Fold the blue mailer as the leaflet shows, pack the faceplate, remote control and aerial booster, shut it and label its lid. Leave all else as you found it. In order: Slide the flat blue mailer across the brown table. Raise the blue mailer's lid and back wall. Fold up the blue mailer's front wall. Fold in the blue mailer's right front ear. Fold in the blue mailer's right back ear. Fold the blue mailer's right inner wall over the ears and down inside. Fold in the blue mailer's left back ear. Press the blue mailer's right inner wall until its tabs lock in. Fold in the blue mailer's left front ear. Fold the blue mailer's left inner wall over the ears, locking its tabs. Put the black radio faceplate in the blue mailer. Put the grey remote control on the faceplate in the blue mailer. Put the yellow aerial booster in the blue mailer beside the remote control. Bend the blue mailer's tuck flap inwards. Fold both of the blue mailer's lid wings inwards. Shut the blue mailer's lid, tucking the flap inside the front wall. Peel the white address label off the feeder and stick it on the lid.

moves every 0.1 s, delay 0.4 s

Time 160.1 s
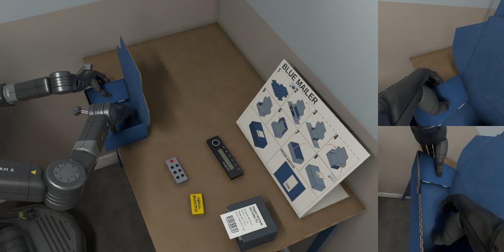C551 R438767458503600500519499598069t514504624i522591626m505586625r487588622l473589609e427699359 L424757496560580506517495402037t516477624i521427625m504424625r487425622l472423609e322737466

Rt501509500i499496500 L504503507499500502500t501485495i500509498m500505499r500506500l500506500
Rt502507500i500496500 L504503506499500502500t501482494m500504499
Rt502505501i500497500 L504503506498501501500t501481494i500508498
Rt502504501 L504503506498501501500t502479493i500509498m500502500r500501500l500502500
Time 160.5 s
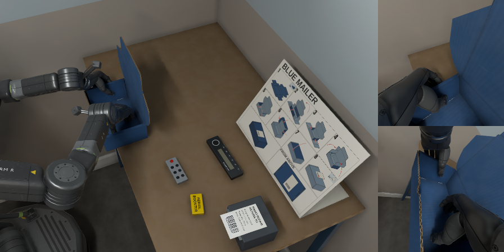C551 R438767458503600500519499598069t514504624i521591626m504586625r487588622l473589609e427699360 L427760498555583502519490402020t516468622i521434624m504432624r487430622l472428609e327733468

Rt501503501 L505503507499501501500t502478492i500511497m500503499r500501500
Ri500499500m500501500 L505503507499501501500t502476491m500504499r500502500l500502500
Rt501502500 L505502506499501501500t503475491i500512497m500504499
L504502506499501501500t503474490i500513496e502495506
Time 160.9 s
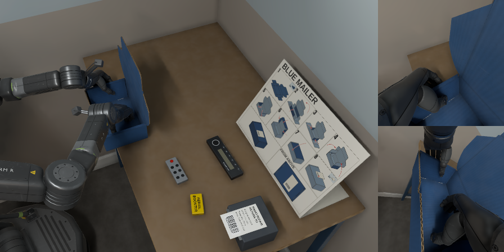C551 R438767458503600500519499598069t514505624i521591625m504587625r487588622l473589609e427699360 L427760499554584500518488402017t515468623i520435624m504436623r487435622l472433609e329732468

L504502506499501501500t503473489m500504499e502494508
Rt500501501 L504502507499501501500i500514495m500505498e502495506
L504501506501501502500t504472488i500515495
L503497504504501502500t504471487m500505498
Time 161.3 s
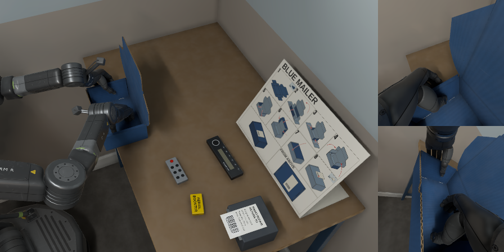C551 R439767458503600499520500598069t515506624i520592625m503587625r487588622l473589609e427699360 L428760499553585498518486403016t515467623i521435624m504436624r488437622l472435609e330731469

L503494502506500503500t504469486
L503491501507500503500t504467485i499518494m500507498r500501500l501501500e505495503
L502491501506500502500m500508497r500502500l501503500e504494507
Rt500501500 L501493503505501500500i499521493m501510496r500503500e501495508
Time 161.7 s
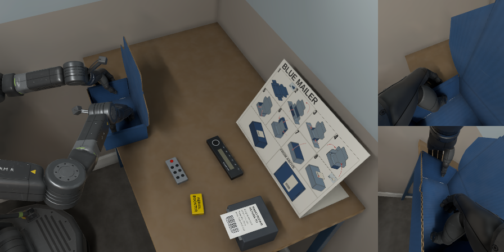C551 R439767458503600499520500598068t515506624i520591625m503588625r487588622l473589609e427699360 L429759500551586498517488402015t515467623i521436624m504437624r488437622l472435609e331728470

L500496503503501500500e500497506
L500500504503501500500i499522492r501506498l500501500
L500502503
L500503503502500500500
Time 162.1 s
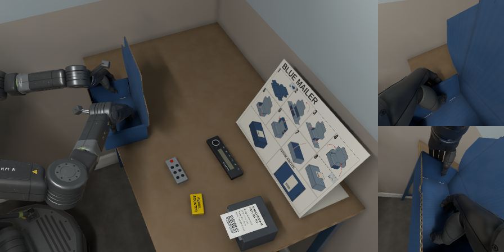C551 R439767459503600500520500598068t515505624i520591625m504587625r487588622l473589609e427699360 L430759499547588504518495402014t516465623i521434625m504436624r487438622l473437609e333727472

L500504503502500501500
hold
L500504504
hold
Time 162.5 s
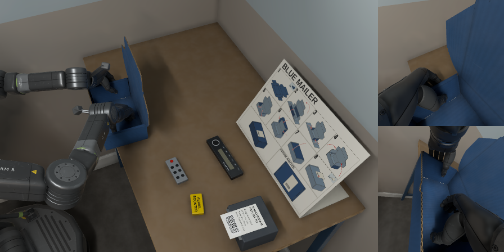C551 R439767458503600500520500598068t515506624i520591625m504588625r487588622l473589609e427699360 L430759499547588506517498402014t516465623i519435625m504437624r488440622l473438609e333727472

hold
L500502504m500510496r500503499
L500500504
L500496503
L500493503
L500490503
L501488502
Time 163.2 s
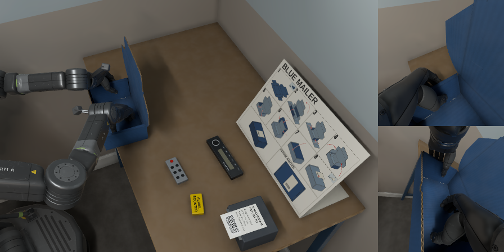C551 R439767458503600500520500598068t515506624i520591625m504588625r487588622l473589609e427699360 L430759499547588507517499401014t516465623i519435625m504437624r488440622l473438609e333727472

L501489502
hold
L500495503
L500498503
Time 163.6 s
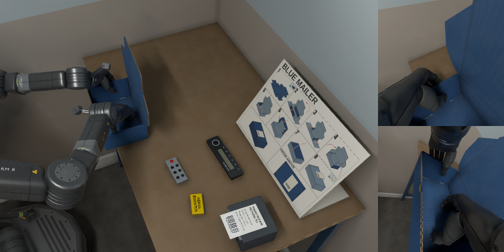C551 R439767459503600500519499598069t515505624i520590625m504587625r487588622l473589609e427699360 L430759499546589507517498402014t516465623i519435625m504437624r488440622l473438609e333726472

L500502503
L500504503
L500503503
L500505503
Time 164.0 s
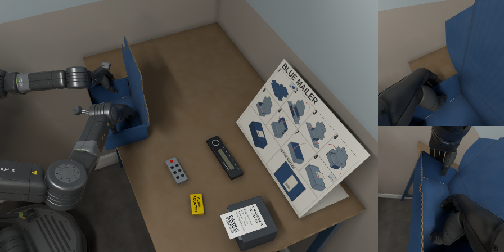C551 R439767458503600501519499598069t515505624i520591625m504587625r487588622l473589609e427699359 L430758500546589507517499402014t516465623i519436625m504437624r488440622l473438609e333726472

hold
hold
L500503503t502468485i501521492r500502500
L500500503
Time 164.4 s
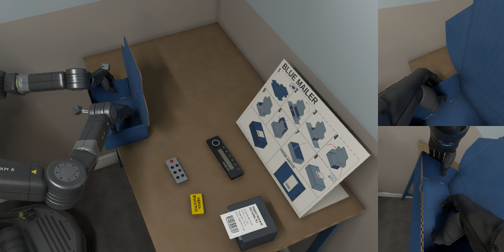C551 R439767458503600500520500598068t515506624i520591625m504588625r487588622l473589609e427699360 L430759500547588507517499402014t516465623i519436625m504438624r488440621l473438609e333727472

L501497503
L501493502
L501490502
L501488502
L501489502
hold
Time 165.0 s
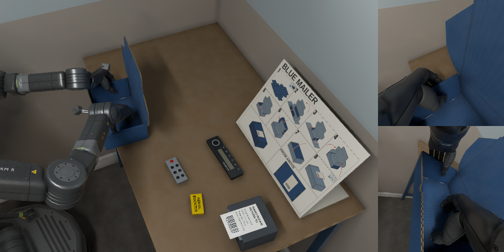C551 R439767458503600500520500598069t515506624i520591625m504588625r487588622l473589609e427699360 L429759500546588507518499402014t516466623i521436625m504438624r488440622l473438609e333727472

L501495502
L501499503
L500502503
L500503503i500520492m501510495r500501500
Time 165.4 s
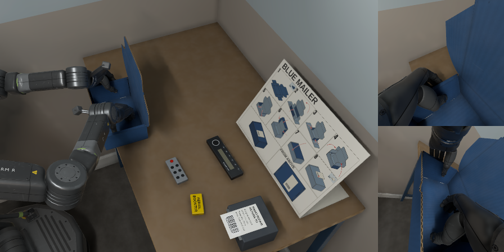C551 R439767459503600501519498598069t515505624i520591625m504587625r487588622l473589609e427699359 L430758500546589507518499402014t516466623i521436625m504438624r488440622l473438609e334726472

L500503502
L500505502
hold
Lr499500500
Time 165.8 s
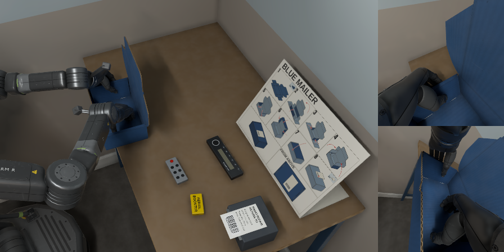C551 R439767459503600500520500598069t515506624i520591625m504587625r487588622l473589609e427699360 L430759500546588507518499402014t516466623i521436625m504438624r488440622l473438609e333727471

hold
hold
L501502503
L501500503
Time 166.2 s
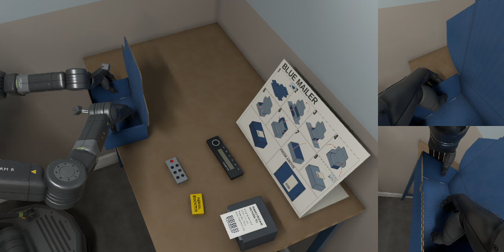C551 R439767458503600500520500598068t515506624i520591625m504588625r487588622l473589609e427699360 L429759500547588507518499402014t517466623i522436625m505438624r487440622l473438609e333727471

L501496502r501502499
L501493502e500497504
L501490502
L501488501r501503499
L501489501
hold
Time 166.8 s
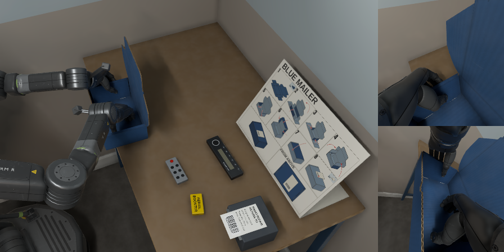C551 R439767458503600500520500598068t515506624i520591625m504588625r487588622l473589609e427699360 L429759500546588507518499402014t517466623i522436625m505438624r487440622l473438609e333727471

L500496502
L500500502t501471486
L500504502t502471486i498521492m500511495r500505498l500502500
L500506501
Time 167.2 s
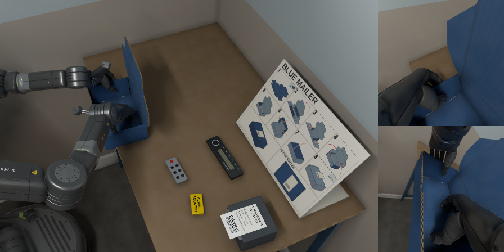C551 R439766459503600502519498598068t515505624i520590625m504587625r487588622l473589609e427699359 L430757500546589507518499402011t516463623i522436625m505438624r488441622l473438609e334726472

L499506501
L499505499i497520492m500510496l500502500
hold
Lt503476489i498519492m500509496r500502500
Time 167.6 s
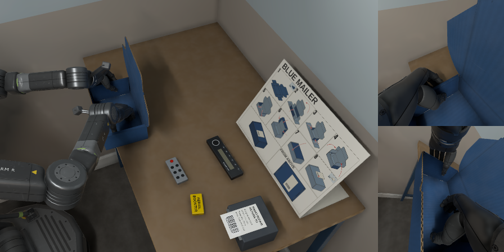C551 R439767459503600500520499598068t515506624i520591625m504587625r487588622l473589609e427699359 L430759500546588508518499402005t515460622i523439625m505441623r488443621l473439609e333726472

Lt503475488i500520492
Lt504473487i500520491m500510495
Lr500503499
L499505500
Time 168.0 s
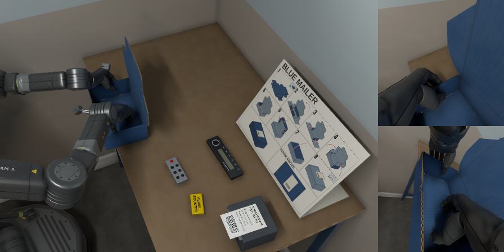C551 R439767459503600500520500598068t515506624i520591625m504587625r487588622l473589609e427699360 L430759501547588508517500402003t515459622i521440625m504442623r487444621l473441609e333726472

L498507500500500501500
L498511500501500502500
L497515500502500502500
L496518500502500503500
L496519501501499503500
L497518501500499503500t503471484i500517493m500506499r501503499
hold
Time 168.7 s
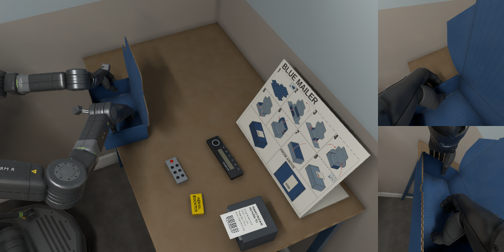C551 R439767458503600500520500598068t515506624i520591625m504588625r487588622l473589609e427699360 L430759501547588509517501401003t515459622i520440624m504442623r487445621l473441609e333727472

hold
hold
R498510496 L500514503
R497503495t501499501r500501500l499502499 L503511503
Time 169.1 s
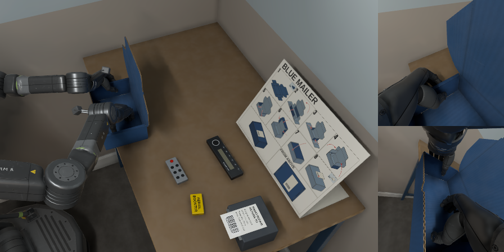C551 R439767458504600500520500598068t514507624i520592625m504588625r487588622l473589609e427699360 L430760501547588512517505402003t518459622i520440624m504443622r487445621l473441609e333727471

R495488495t501497501i501498501m500500501e504492491 L507508504e508492501
R495471497t502495500i500498500r500501500l499503499e506484490 L511505504e511488503
R496454498501501500500m500501500e508478489 L515505499499499501500e516484500
R496450493500502500500i500499500r500501500e507478487 L517505494499498501500e520481495
